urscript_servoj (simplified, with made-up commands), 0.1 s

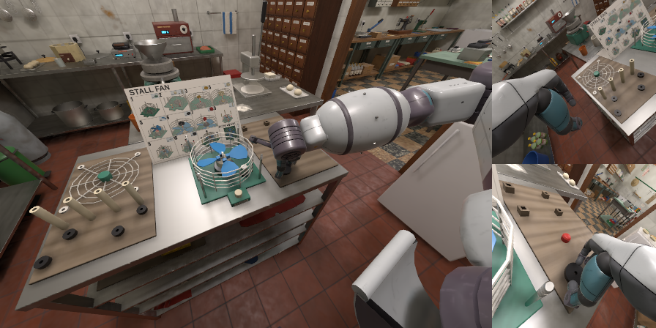R joints 140 77 -126 139 -129 100 -49, 514 -413 25, -1 0 -100, 37 -93 0, 26, tips 24 26 134, 25 90 135, 9 54 80. L joints 90 85 -35 116 93 -74 9, 620 439 283, 1 -1 -100, -93 38 -1, 18, tips 21 -31 153, 23 -84 155, 9 -54 93. Torso joints 364. Base. Head -33 45. Camera 226 -44 496, 60 -39 -70, -54 -84 0
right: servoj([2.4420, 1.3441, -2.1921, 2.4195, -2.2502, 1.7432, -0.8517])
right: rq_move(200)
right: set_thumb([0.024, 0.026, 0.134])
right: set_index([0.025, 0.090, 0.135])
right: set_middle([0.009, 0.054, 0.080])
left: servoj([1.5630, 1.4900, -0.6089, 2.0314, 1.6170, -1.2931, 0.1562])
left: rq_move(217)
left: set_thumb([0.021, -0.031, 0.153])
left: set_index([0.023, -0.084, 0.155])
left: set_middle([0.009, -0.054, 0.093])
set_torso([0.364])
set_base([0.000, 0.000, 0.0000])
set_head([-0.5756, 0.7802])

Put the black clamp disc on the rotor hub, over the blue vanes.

right: servoj([2.5288, 1.3703, -2.1616, 2.4444, -2.1820, 1.7879, -0.9211])
right: rq_move(231)
right: set_thumb([0.025, 0.035, 0.132])
right: set_index([0.026, 0.081, 0.133])
right: set_middle([0.009, 0.056, 0.078])
left: servoj([1.5647, 1.4898, -0.6076, 2.0312, 1.6177, -1.2950, 0.1562])
left: set_thumb([0.022, -0.031, 0.153])
left: set_index([0.023, -0.085, 0.155])
set_torso([0.363])
set_base([0.000, 0.000, 0.0001])
